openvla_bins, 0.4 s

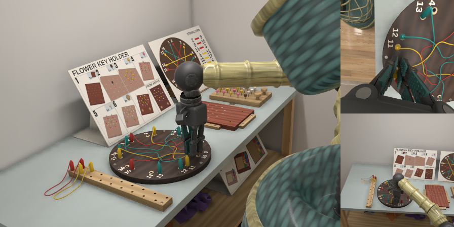R 73 105 1186, 8 92 39, -70 -23 68, 11. Camera 618, -6 -92 -39

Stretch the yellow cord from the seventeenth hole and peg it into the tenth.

129 140 133 128 128 128 0
